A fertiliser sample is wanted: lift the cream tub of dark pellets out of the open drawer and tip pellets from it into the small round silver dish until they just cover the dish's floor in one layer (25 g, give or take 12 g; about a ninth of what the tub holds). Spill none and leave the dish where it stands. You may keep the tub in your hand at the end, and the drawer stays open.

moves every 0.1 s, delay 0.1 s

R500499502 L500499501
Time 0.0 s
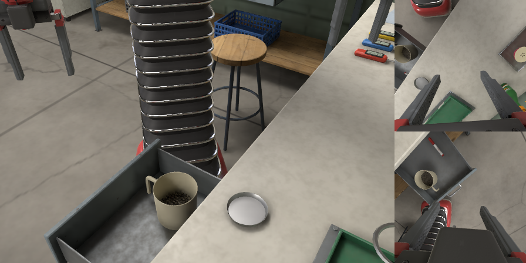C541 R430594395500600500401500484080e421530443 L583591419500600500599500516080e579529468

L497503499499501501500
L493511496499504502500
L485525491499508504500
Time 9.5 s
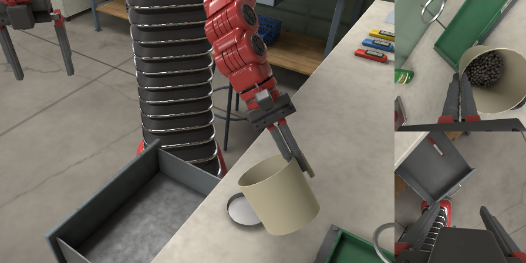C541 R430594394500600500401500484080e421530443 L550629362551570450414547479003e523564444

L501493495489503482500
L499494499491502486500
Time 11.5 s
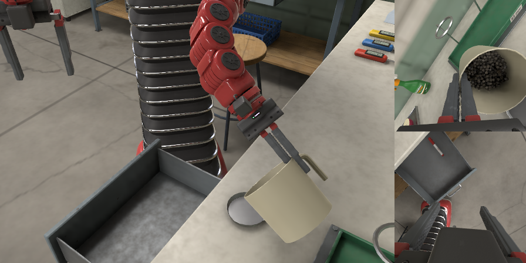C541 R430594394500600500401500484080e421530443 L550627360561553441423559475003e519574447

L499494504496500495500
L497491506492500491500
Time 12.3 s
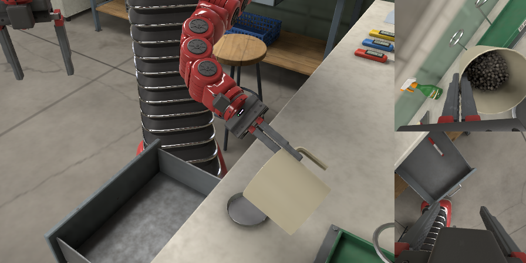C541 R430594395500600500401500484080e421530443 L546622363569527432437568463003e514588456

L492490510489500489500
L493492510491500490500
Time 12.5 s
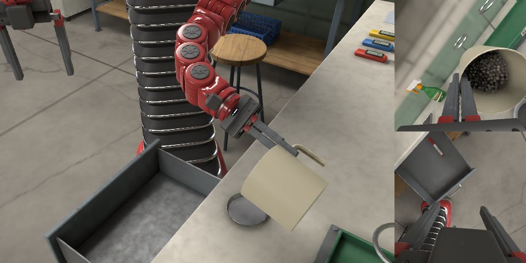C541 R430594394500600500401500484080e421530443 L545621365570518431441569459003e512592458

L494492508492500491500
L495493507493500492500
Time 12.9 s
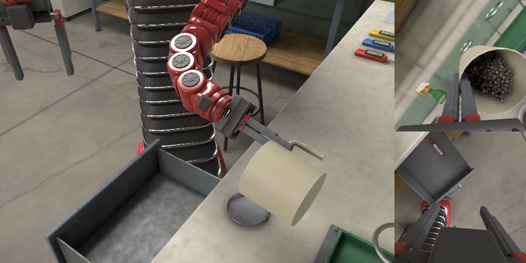C541 R430594394500600500401500484080e421530443 L543619366571507430447571453003e509597459

L498496505496500497500
hold
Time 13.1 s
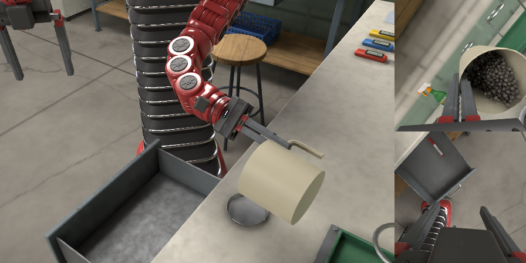C541 R430594394500600500401500484080e421530443 L542619367571504430449571452003e509598460

hold
hold
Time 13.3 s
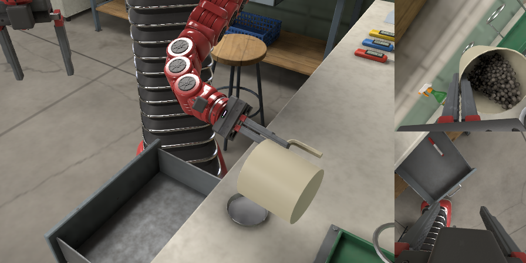C541 R430594394500600500401500484080e421530443 L542619367571503430449571452003e509598460

hold
hold
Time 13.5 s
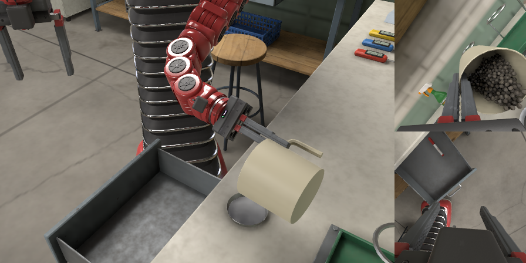C541 R430594394500600500401500484080e421530443 L542619367571503430449571451003e509598460

hold
L502497503
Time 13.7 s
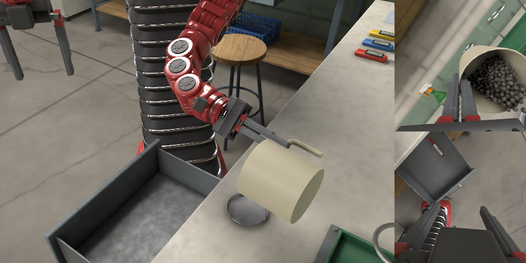C541 R430594394500600500401500484080e421530443 L542618367571503430449571451003e509598460

hold
hold
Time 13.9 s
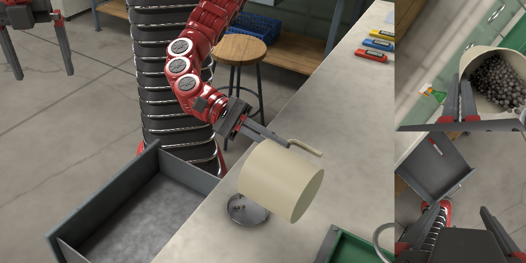C541 R430594394500600500401500484080e421530443 L542618367571503430449571451003e509598460

hold
L501498502
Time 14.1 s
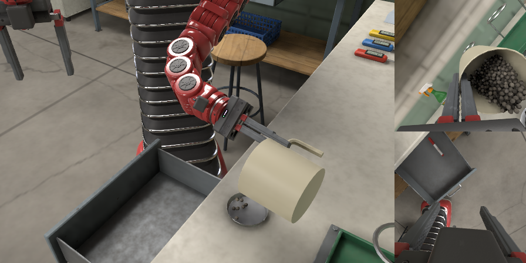C541 R430594394500600500401500484080e421530443 L543618367571503430449571451003e509598460

hold
hold
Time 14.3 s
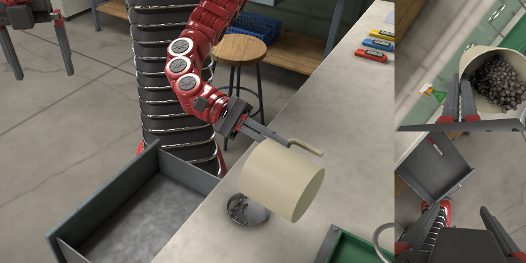C541 R430594394500600500401500484080e421530443 L543618367571503430449571451003e509598460

hold
L505497498
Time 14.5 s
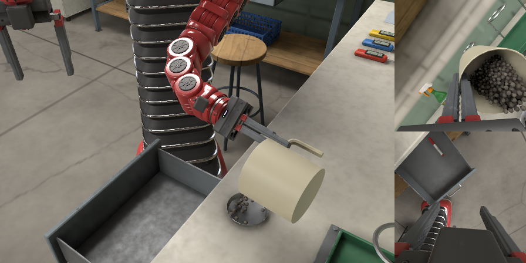C541 R430594394500600500401500484080e421530443 L543618367571503430449571451003e509598460

L510497494
L514498490
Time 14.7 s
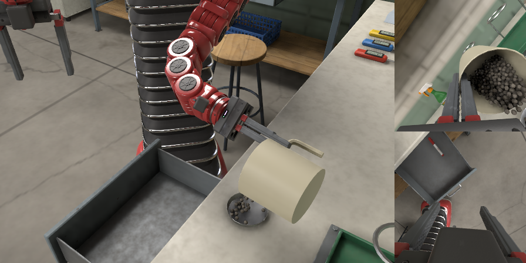C541 R430594394500600500401500484080e421530443 L543618367571503430449571451003e509598459

L516499489500500501500
L516501488504500506500
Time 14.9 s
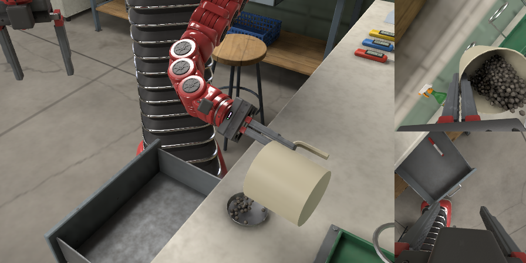C541 R430594394500600500401500484080e421530443 L546619365572503430449571451003e510598458

L516503488508500511500
L515505490512500515500e516465482
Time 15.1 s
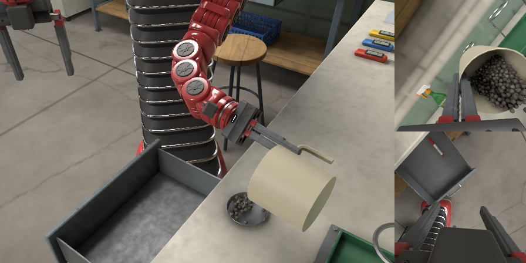C541 R430594394500600500401500484080e421530443 L548619362571509430446570454003e511595455

L512507493514500517500e516460482
L507511496515501517500e515459484
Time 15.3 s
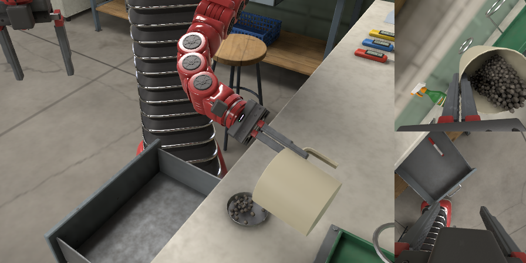C541 R430594394500600500401500484080e421530443 L550621361570520432441569459003e514589453

L505510498515501517500e514457483
L502511502516500518500e512457483
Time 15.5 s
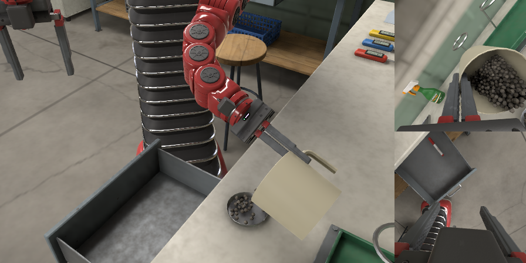C541 R430594394500600500401500484080e421530443 L551623360568532434434567465003e516582451

L498507504516500519500
L495508507517500520500
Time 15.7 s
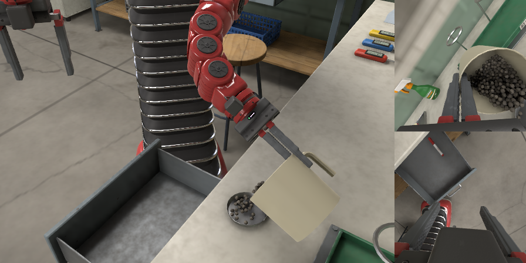C541 R430594394500600500401500484080e421530443 L551625360564544437428563471003e518575448

L494507508517500520500
L494508508517499520500
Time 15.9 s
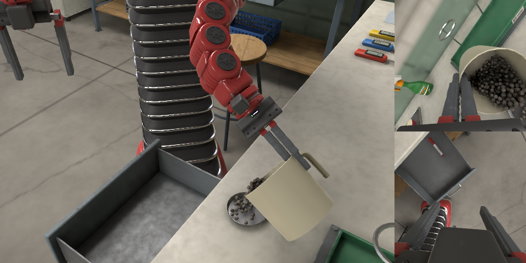C541 R430594394500600500401500484080e421530443 L550626361560555442422559476003e519567446

L492510508516500520500
L490509509512500516500
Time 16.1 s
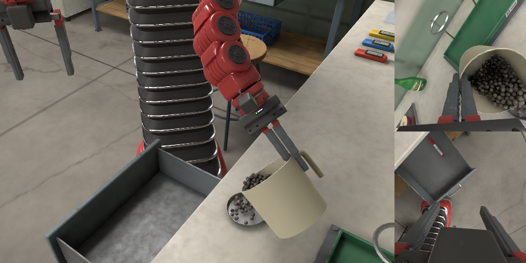C541 R430594394500600500401500484080e421530443 L549628362553567448417552481003e519561443

L489508511509500512500
L487506512506500509500
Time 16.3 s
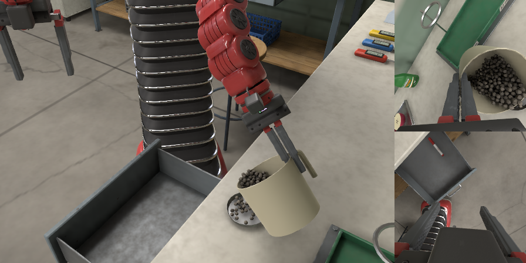C541 R430594394500600500401500484080e421530443 L548630363548573452413547484003e520558442

L488504513505500508500
L487502513505500507500
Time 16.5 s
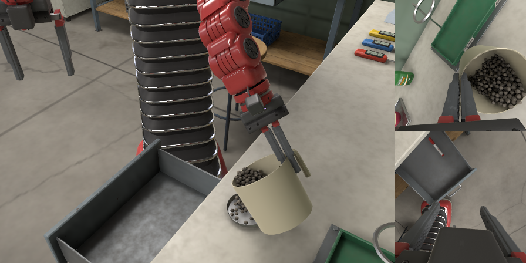C541 R430594394500600500401500484080e421530443 L546631365545577454411544486003e520557442

L487502513505500507500
L487502514506500507500
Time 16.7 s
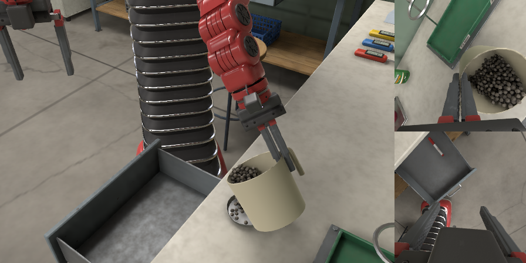C541 R430594395500600500401500484080e421530443 L544631366543579457410541487003e520555442

L487501514506500507500
L488495514506500507500e504496500
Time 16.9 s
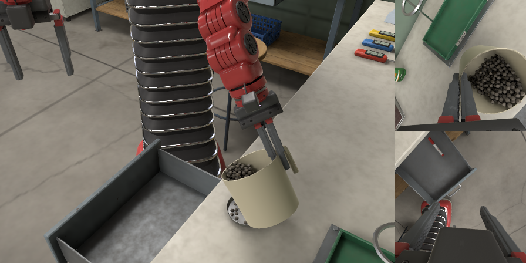C541 R430594394500600500401500484080e421530443 L542632368540582459408538488003e519553442

L488490513505500506500e506497502
L488491513505500506500
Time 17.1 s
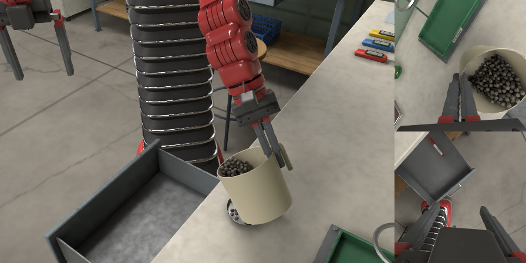C541 R430594394500600500401500484080e421530443 L540631370537585462407536489003e520551442

L488497513505500506500
L491504510e507512502
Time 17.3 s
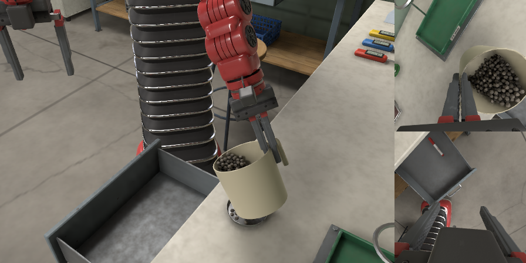C541 R430594395500600500401500484080e421530443 L538630372535587464406534490003e521550442

L495508506502500503500e509521502
L501507501500500501500e508522501
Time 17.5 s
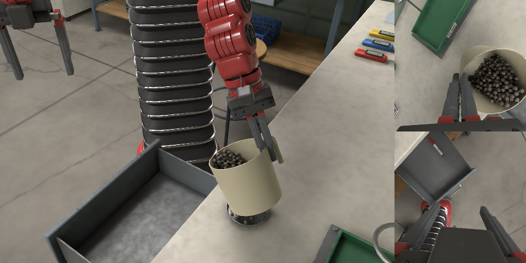C541 R430594395500600500401500484080e421531443 L537632373533588466406532491003e521552443

Re503499497 L506504497498500499500e504519499
L510500494496500497500
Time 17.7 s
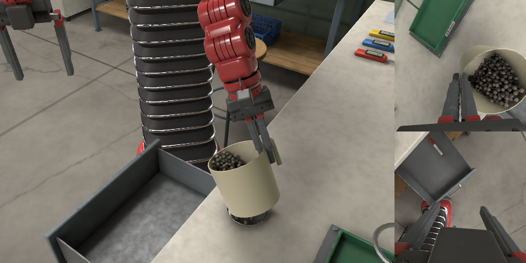C541 R430594394500600500401500484080e421531443 L537633372533588466406532491003e522555443

L511496492494500496500
L512494491494500495500
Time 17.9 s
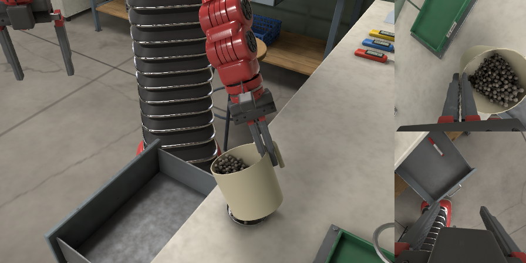C541 R430594394500600500401500484080e421531443 L539633371535586464407534490003e522556443

L512493491494500495500
L509488495
